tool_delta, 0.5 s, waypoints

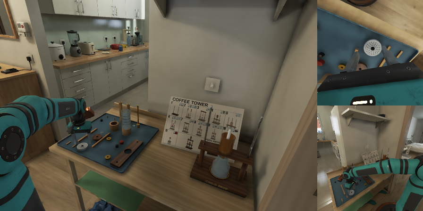R -402 622 768, 1 100 0, -99 1 -16, 66. Base. Camera 676, 2 44 90, 100 -4 0

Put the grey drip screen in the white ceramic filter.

R497508504500500500500 B500500500
